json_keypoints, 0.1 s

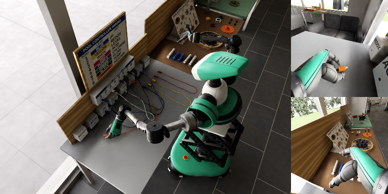R 495 -399 263, 70 1 -71, 0 -100 0, 96, tips 15 -12 123, 21 106 124, 4 106 125, -13 107 122, -28 104 102. L 582 520 22, 53 36 -77, 57 -82 0, 14, tips 15 -27 124, 15 -68 125, 7 -44 75, -10 -40 66, -21 -39 59. Base. Camera -14 975 1353, 32 -52 -79, -85 -53 0
{"right": {"points": [410.1, -400.1, 348.7, 494.3, -341.4, 263.7, 494.9, -457.4, 263.3], "thumb": [15.0, -12.1, 123.0], "index": [21.1, 105.7, 124.2], "middle": [4.0, 106.4, 125.3], "ring": [-12.5, 106.8, 121.6], "little": [-28.2, 104.4, 102.2]}, "left": {"points": [518.9, 477.0, 114.6, 591.7, 506.1, 22.2, 572.5, 534.0, 22.0], "thumb": [14.8, -26.8, 123.9], "index": [15.0, -67.7, 125.3], "middle": [6.6, -43.8, 74.5], "ring": [-10.2, -40.0, 66.0], "little": [-21.3, -39.1, 59.4]}, "base": [0.0, 0.0, 0.000]}

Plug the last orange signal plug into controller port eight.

{"right": {"thumb": [14.9, -12.0, 123.1], "index": [21.1, 105.6, 124.3], "middle": [3.9, 106.3, 125.3], "ring": [-12.6, 106.7, 121.6], "little": [-28.2, 104.3, 102.2]}, "left": {"points": [518.9, 476.8, 105.8, 592.3, 506.4, 14.0, 573.2, 534.2, 13.8], "thumb": [14.7, -27.2, 123.9], "index": [14.9, -67.9, 125.3], "middle": [6.5, -43.9, 74.0], "ring": [-10.3, -40.1, 66.0], "little": [-20.9, -38.9, 59.6]}, "base": [0.1, 0.0, 0.000]}
